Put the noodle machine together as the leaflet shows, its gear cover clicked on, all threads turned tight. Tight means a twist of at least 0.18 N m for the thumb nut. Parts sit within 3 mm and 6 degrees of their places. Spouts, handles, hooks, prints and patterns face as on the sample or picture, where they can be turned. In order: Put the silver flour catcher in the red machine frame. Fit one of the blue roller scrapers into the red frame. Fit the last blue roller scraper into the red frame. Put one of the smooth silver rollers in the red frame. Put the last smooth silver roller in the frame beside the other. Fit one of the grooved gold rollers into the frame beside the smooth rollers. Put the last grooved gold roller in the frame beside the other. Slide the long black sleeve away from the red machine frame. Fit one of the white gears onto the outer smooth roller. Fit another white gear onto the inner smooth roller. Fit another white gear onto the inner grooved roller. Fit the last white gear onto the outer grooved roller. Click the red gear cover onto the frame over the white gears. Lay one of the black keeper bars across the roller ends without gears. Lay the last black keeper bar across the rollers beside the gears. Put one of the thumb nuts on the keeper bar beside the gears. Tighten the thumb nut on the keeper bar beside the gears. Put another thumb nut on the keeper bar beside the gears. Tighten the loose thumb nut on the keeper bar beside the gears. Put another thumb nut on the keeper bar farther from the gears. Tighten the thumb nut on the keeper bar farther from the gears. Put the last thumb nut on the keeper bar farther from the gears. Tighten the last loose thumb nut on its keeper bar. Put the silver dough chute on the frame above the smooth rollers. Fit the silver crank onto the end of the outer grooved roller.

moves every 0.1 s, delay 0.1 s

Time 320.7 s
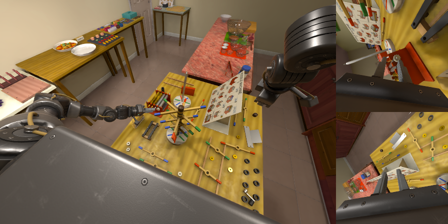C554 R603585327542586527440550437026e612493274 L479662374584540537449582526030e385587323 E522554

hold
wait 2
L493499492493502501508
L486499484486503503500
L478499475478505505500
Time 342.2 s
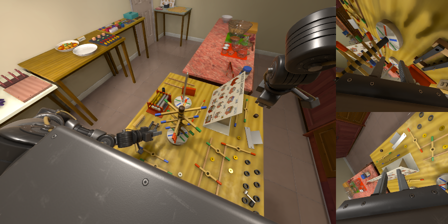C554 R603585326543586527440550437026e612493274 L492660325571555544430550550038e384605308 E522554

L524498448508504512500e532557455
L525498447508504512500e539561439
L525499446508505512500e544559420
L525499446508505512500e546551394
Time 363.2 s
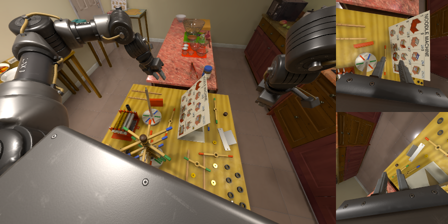C554 R603585327542586527440550437026e612493274 L493601385544588519587464465036e407537348 E522554

L488527515483473489500
L487527514482473489500
L487526514481473490500
L487527514480474490500
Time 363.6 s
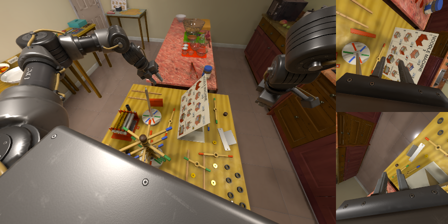C554 R603585327542586527440550437026e612493274 L490611390550585516586450502036e403544347 E522554

L488526515480474490500
L488527514480474491500
L489527514479474491500
L489528514479475491500
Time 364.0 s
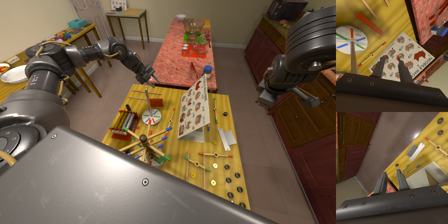C554 R603585327542586527440550437026e612493274 L484622396556582510568447550036e401554346 E522554

L490528513478476492500
L490528513478476492500
L491528513477476493500
L491529512477476493500
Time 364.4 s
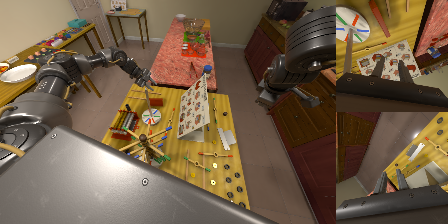C554 R603585327543586527440550437026e612493274 L480633402562578505541461582036e404563346 E522554

L493528510477478494500
L494526509479480495500
L497523507481483496500
L500521505484486496500
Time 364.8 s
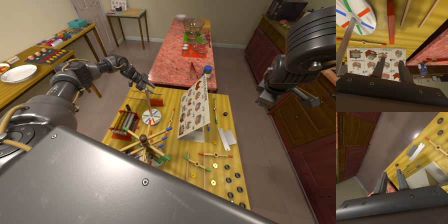C554 R603585327543586527440550437026e612493274 L478644405567574501514486598036e412570348 E522554

L502518503488489497500
L503516501491492498500
L502509500
L501504500
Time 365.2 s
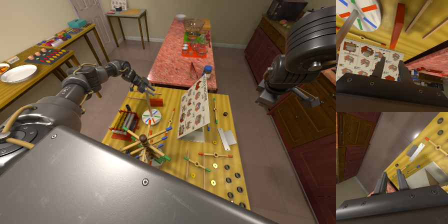C554 R603585327543586527440550437026e612493274 L479650406569572499503499600036e418574349 E522554

L500500500500500500500
hold
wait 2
L503512500
L506524499
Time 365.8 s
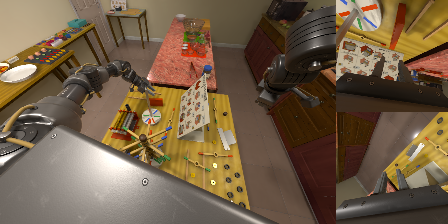C554 R603585327543586527440550437026e612493274 L479650406569572499503499600036e419575349 E522554

L508534498500499499500
L509533499500499499500
L508530499
L507522499500500499500
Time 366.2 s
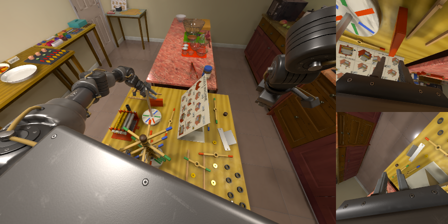C554 R603585327543586527440550437026e612493274 L482662405570571499502500600036e428582348 E522554

L503513499
hold
hold
hold
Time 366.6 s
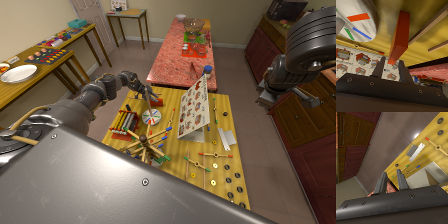C554 R603585327542586527440550437026e611493274 L483667405571571499502500600036e431584348 E522554

L500500500500500500464
hold
hold
hold
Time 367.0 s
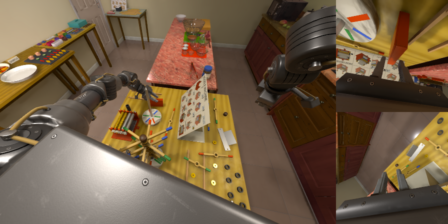C554 R603585327543586527440550437026e612493274 L483667405571571499502500600022e432584348 E522554

hold
hold
L500497500
L500487500
L500474500502501501500
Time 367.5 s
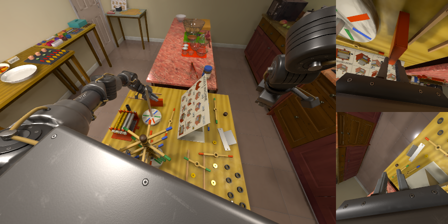C554 R603585327543586527440550437026e612493274 L483666405571571499502500600020e430584348 E522554

L500460501507504503500
L501452500513507504500
L502446501517509505500e457470496
L503445500517509505500e465468497
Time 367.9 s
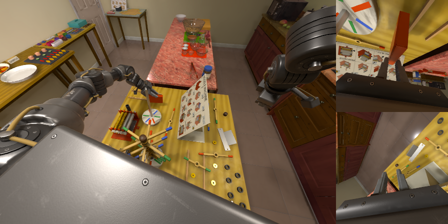C554 R603585327542586527440549437026e612493274 L484651406568574503508488599020e414575347 E522554

L504443501517510506500
L505443501517510507500
L505444501517511507500
L505444501516511508500
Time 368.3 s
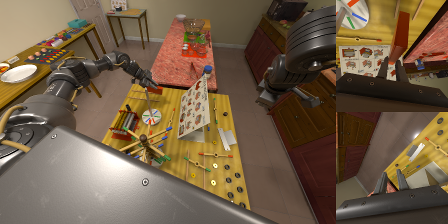C554 R603585327542586527440549437026e612493274 L485629406562577513522467592020e406562347 E522554

L504444501516511508500
L504444501516511509500
L504445499515511509500
L506444497515511510500
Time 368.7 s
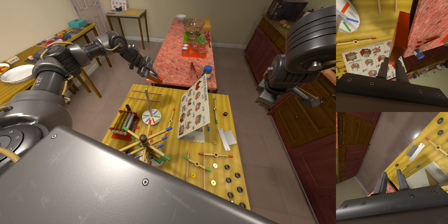C554 R603585327543586527440550437026e612493274 L486611407557580520537453580020e405553347 E522554

L508445493515511510500
L509446489515511510500e505464500
L510447484514511511500
L510450480513511511500
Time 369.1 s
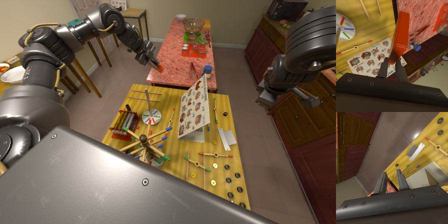C554 R603585327543586527440549437026e612493274 L489587404549582530557444560020e406537348 E522554

L512452475513512512500e510458496
L513455473513511512500e511449492
L514459470512511512500e511443487
L514464469511510511500e512445485
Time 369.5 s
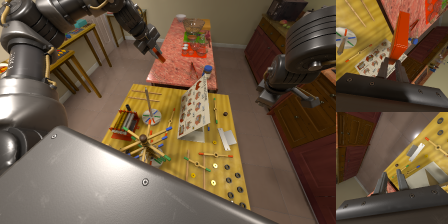C554 R603585327543586527440549437026e612493274 L494568394541583538573445540020e411518345 E522554

L512471470509509510500e512453485
L510477473507507509500e512461486
L508484479505506507500e511472489
L506488484504505505500e509481492
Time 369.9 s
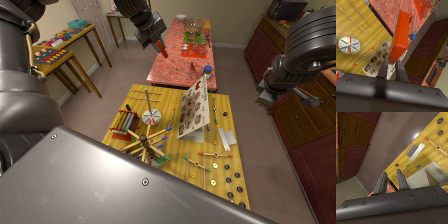C554 R603585327542586527440550437026e611493274 L497559385536583543583451527020e414505341 E522554

L503493491502503503500
L501497496
hold
hold
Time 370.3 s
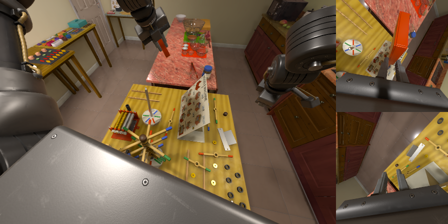C554 R603585327542586527440550437026e612493274 L499555380533583545586454521020e416500339 E522554

B499500501
B491500506
B477500517
L499498497501500500500 B460499530
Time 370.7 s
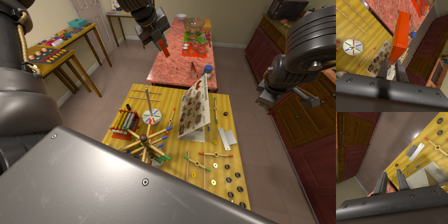C554 R603586326542587527440549437026e610493272 L499556380533583544586454522020e415500336 E522554

R495496493 L494495492 B450498541
B445497543
B447498540
B457498531
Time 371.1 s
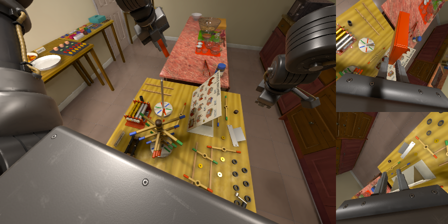C554 R603585326543586527440549437026e614493274 L499555380533583545586454521020e419500342 E522554

B473499520
L512506510
R510508511
L506505509
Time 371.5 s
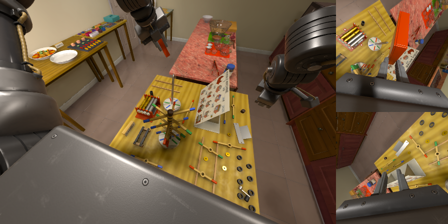C554 R603585327543586527440550438026e611493274 L499555380533583545586454521020e416500339 E522554

hold
hold
hold
hold
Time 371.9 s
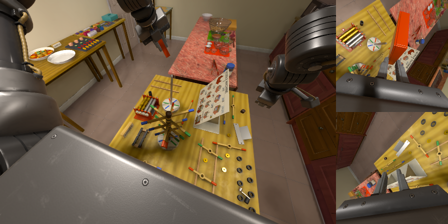C554 R603585327543586528440550438026e612493275 L499555380534583545586454521020e417500340 E522554

hold
hold
hold
hold
